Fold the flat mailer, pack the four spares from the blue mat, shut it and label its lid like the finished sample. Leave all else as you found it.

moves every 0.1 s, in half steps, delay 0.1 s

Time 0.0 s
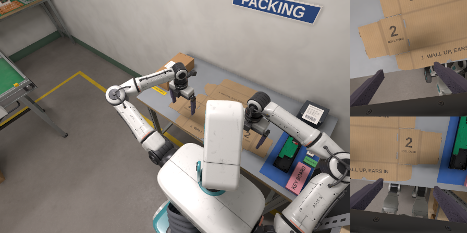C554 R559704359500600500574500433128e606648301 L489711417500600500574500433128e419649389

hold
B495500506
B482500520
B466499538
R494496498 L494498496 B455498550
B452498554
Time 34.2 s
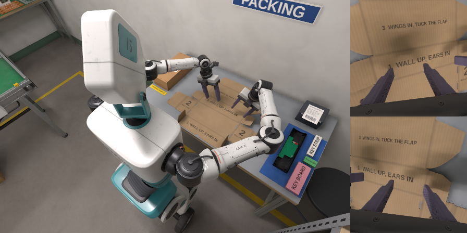C554 R569733419477595520573531438075e567660333 L536733447523595480573469439075e448661442

R490526510 L510526492
R492524506 L506524494
R496518502 L504518496
hold
R500502500
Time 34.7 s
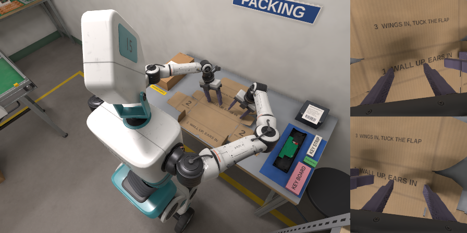C554 R566739422477595520573531438075e565663336 L539740444524595480573469439075e451665439

L500500500
hold
R500496498 L498496502
R506474494 L492474508
R518454484498500498500e508472486 L482454516502500502500
R543460465492500490500e510464486 L457464535506500508500
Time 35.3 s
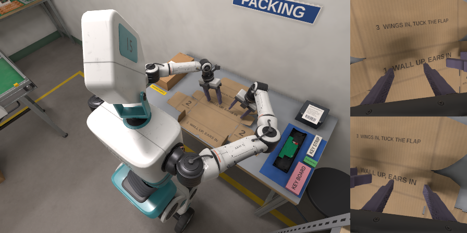C554 R567736421477595520573530438075e566662335 L538736445524595480573469439075e450664440

R564482446484500482500 L432488556510500512500e465474531
R568504444481498479500 L420506568512500516500
R555520453484498482500 L420512566514500516500
R531536473490500490500 L426522560514500516500
R506540492 L437526552512500514500
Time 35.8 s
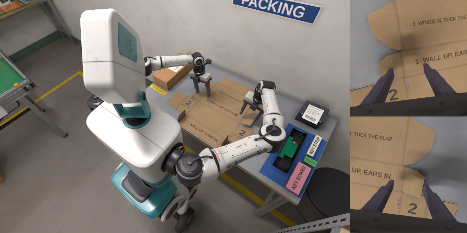C554 R582735408492599507576511436075e568656332 L519735461512599491576485436075e440658447

R492528506 L465536529
R488512512 L490542508
R492502510 L508528494
L512510488
L510502492
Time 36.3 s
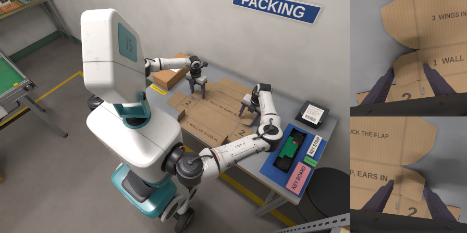C554 R580740410492599506576510436075e567658334 L514743465507600494576491436075e438661448

L504500496
hold
hold
R496500504 L504494496
R494498506 L504486496
R492494508 L506480494498500498500
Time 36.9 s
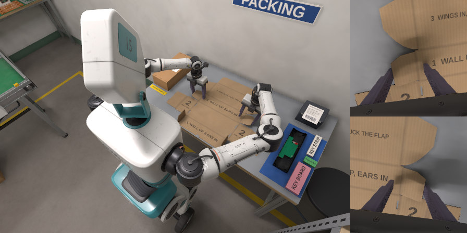C554 R580740410493600506576510436076e567658334 L514743465506600494576492436076e439661448

R490488510502498502500 L508478490496500496500
R486484512 L514474488496500496500
R482480514504500504500 L518472484
R478478517 L525474479498500498500
R475478521 L529476475498500496500
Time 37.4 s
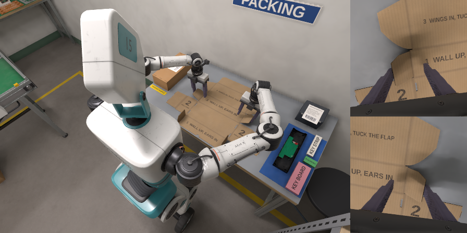C554 R578736412492599507576511436076e567657335 L516737463508599493576489436076e439658448

R469478527506500508500 L535478471492500492500
R463480531514500514500 L537480469486500486500
R465486529516500518500 L535486471484500482500
R469494525514500518500 L531494475486500482500
R471504525510500512500 L529504475490500488500
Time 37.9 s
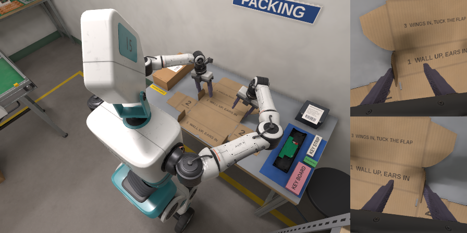C554 R569731419482597515575523438076e566656335 L525731456518597485575477438076e441658447

R473514523506500506500 L527514477494500494500
R477520521 L525520479
R482524518 L520524483
R486528512 L516528488
R490528508 L512528492
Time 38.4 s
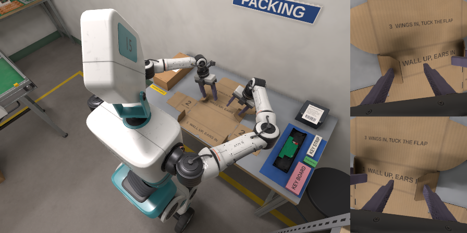C554 R563734425477595520573531439075e565660338 L532735450523595480573470439075e444661445

R494524506 L506524494
R496518504 L504518496
R498510502 L502510498
hold
hold
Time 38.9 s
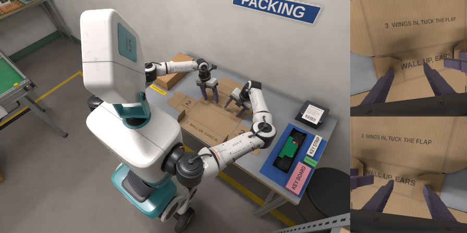C554 R561739426477595520573530439075e564663340 L534739448523595481573470439075e447664443

R500474500 L500476498
R500442496 L496446500
R509422476500500498500 L476424507500500500500
R519426453496500496500 L448424513504500504500
R534454425492500492500 L419452520506500508500
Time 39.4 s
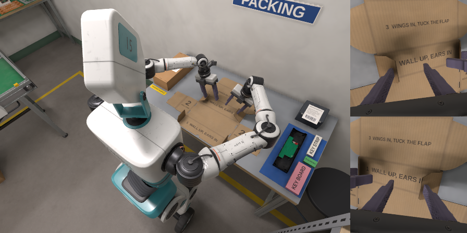C554 R562729424477595519573530439075e566658337 L532730449523595481573470439075e443659446

R541484403490500490500e526474423 L397484525508500510500
R545498393490500490500e520480417 L387500527508500512500
R545498395490500490500 L387500527508500512500
R545500395488500490500 L387500527510500514500
R545502395488500490500 L387500527510500514500e418480516
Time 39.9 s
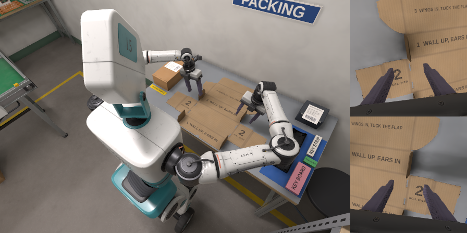C554 R573723399487598512575518437075e572651316 L505723455515598489575481437075e420652456

R545506395490500490500 L387506527508500512500e420482510
R543516401490498490500 L393518527508500512500
R536552427492500494500e497514454 L419552524
R527580459496500498500 L451578523502500504500
R515584480 L474584513
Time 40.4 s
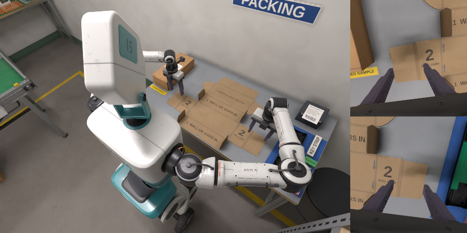C554 R584728373496600505577506436075e572652297 L477728462505600496577494436075e399650458

R506566494 L492568506
R502544500500500498500 L498546502
R500530500 L500530502
R500516500 L502514500
L500508500
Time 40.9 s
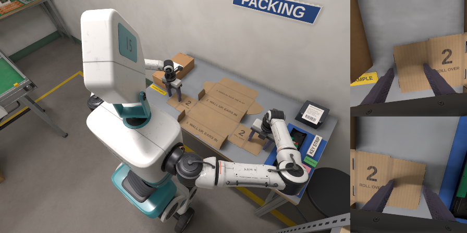C554 R586744370496600503577505436075e572657297 L473744464504600496577495436075e399657458

L500508500500502500500
hold
hold
R496504500500492502500 L504506492498508500500
R490502502500486502500 L508504486498514498500
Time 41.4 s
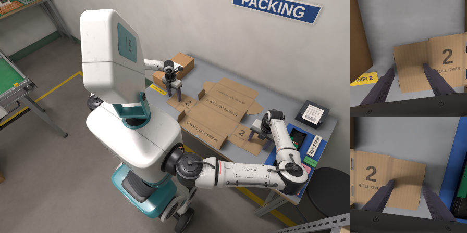C554 R586744370497600503577504436075e572657298 L473744464503600498577496436075e399657458

R490500502502488502500 L510502486498514498500
R492498504502492500500 L508500488498508496500
R496492502508496498500 L506494492502504492500
R498486502516500494500 L502488496506500484500
R498480504526502491500 L502480498513498476500
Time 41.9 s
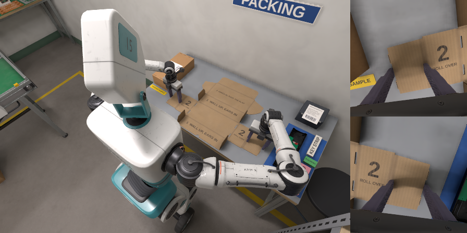C554 R585744370498600504582505443076e572657296 L475744462505600498571496430076e399657458

R498474504534502491500 L504474498515498468500
R496468502538504493500 L504470498515498462500
R496464504540506493500 L506464496513494462500
R494460508538510495500 L508458496511488464500
R494454510534516497500 L512454496509484466500
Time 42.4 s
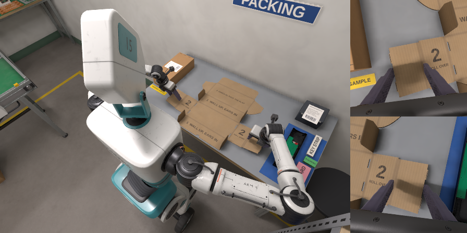C554 R584736371507593535581516443076e566655275 L475737462533594512570484431076e380656456

R492446514524516501500 L516448492505486476500
R486442518514512502500 L518440488498488486500
R479440521508506504500 L522438487496494492500
R475440523504500504500 L527440479496498496500
R471444525502500504500e504496506 L531444475498500496500e526476509
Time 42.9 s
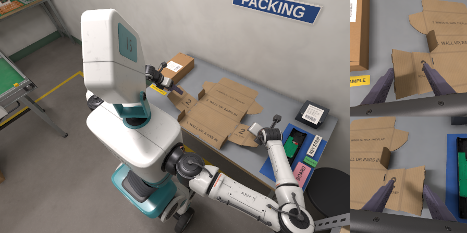C554 R581721375512585552574528438076e562654266 L480722459549585520574472438076e372654453

R467448527502500504500e512492516 L535450471498500496500
R465456529e513492520 L535456471
R465464529e513492524 L535464471
R469474527e511492524 L531472475e524490509
R475480521 L525480479
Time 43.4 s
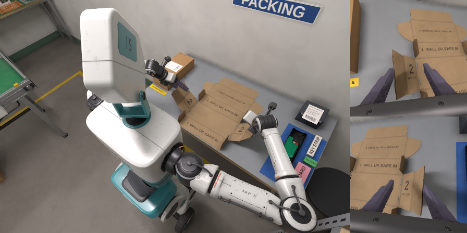C554 R572708382510584553573530439075e564652271 L489708452551584519573469439075e381648456

R486488512 L514490488
hold
hold
hold
hold
